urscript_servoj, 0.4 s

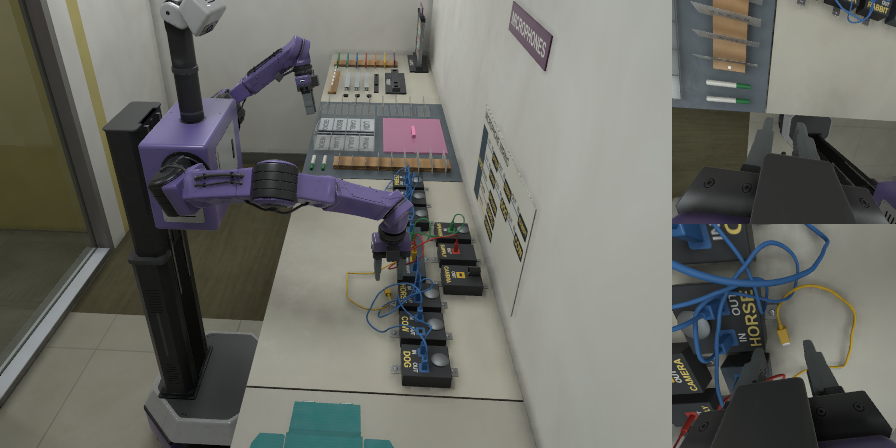R joints 113 26 44 80 -38 -70 139, 578 -182 70, -1 5 -100, -99 -12 0, 49. L joints 132 117 83 119 -19 -148 67, 311 490 263, 20 -22 -96, -6 -98 21, 28. Torso joints 726. Base. Camera 505 -1312 951, -5 84 -54, 100 6 0
servoj([1.9678, 0.4616, 0.7662, 1.4019, -0.6605, -1.2300, 2.4236]) # right
rq_move(121) # right
servoj([2.3054, 2.0395, 1.4416, 2.0723, -0.3268, -2.5812, 1.1640]) # left
rq_move(180) # left
set_torso([0.726])
set_base([0.000, 0.000, 0.0000])

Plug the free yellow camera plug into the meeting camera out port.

servoj([1.9126, 0.4537, 0.7675, 1.3812, -0.6976, -1.1921, 2.3349]) # right
rq_move(192) # right
servoj([2.3060, 2.0380, 1.4401, 2.0712, -0.3278, -2.5803, 1.1637]) # left
set_base([0.000, 0.000, -0.0003])
